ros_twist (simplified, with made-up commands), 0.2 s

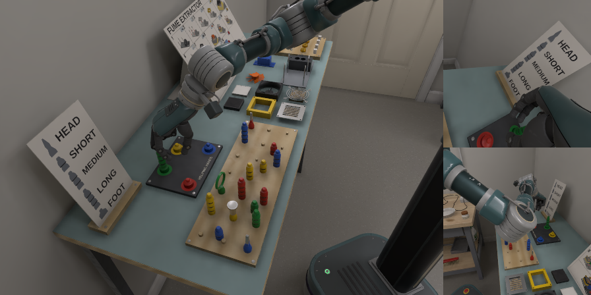R 577 -261 959, 0 -1 -100, 99 -13 1, 22, tips 15 28 124, 24 65 125, 6 65 125, -10 40 62, -21 39 56. Base. Camera 639 293 1487, -22 -69 -69, -93 36 -7

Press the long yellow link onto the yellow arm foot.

twist: {linear: {x: -0.079, y: 0.200, z: -0.053}, angular: {x: 0.00, y: 0.00, z: -0.22}}
gripper: {position: 0.022}
thumb: {thumb_x: 0.000, thumb_y: 0.000, thumb_z: 0.000}
index: {index_x: 0.000, index_y: 0.000, index_z: 0.000}
middle: {middle_x: 0.000, middle_y: 0.000, middle_z: 0.000}
ring: {ring_x: 0.000, ring_y: 0.000, ring_z: 0.006}
little: {little_x: -0.002, little_y: 0.001, little_z: 0.005}
cmd_vel: {linear: {x: 0.000, y: 0.000}, angular: {z: 0.00}}
